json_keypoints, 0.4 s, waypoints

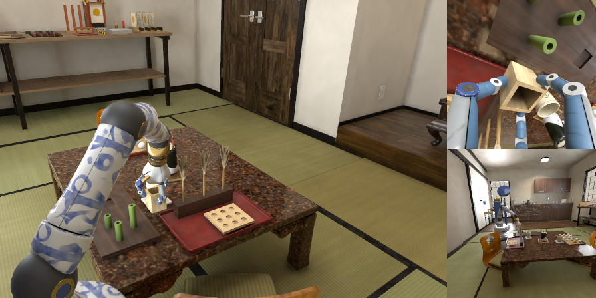R 547 286 453, 7 24 -97, 28 93 25, 57, tips 0 -35 145, 33 18 146, -33 18 146. Base. Camera -108 -568 1099, 70 59 -40, 65 -76 2
{"arm": {"points": [538.7, 257.1, 569.7, 536.3, 250.1, 443.9, 557.8, 321.6, 463.1], "thumb": [0.0, -34.6, 145.3], "index": [32.8, 17.8, 145.8], "middle": [-33.3, 17.9, 145.9]}, "base": [0.0, 0.0, 0.000]}

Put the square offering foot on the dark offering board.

{"arm": {"points": [504.8, 397.7, 558.6, 504.4, 397.6, 434.6, 521.8, 455.2, 450.1], "thumb": [0.0, -23.8, 141.7], "index": [9.8, 10.8, 138.8], "middle": [-10.3, 11.0, 138.9]}, "base": [0.0, -0.2, 0.000]}
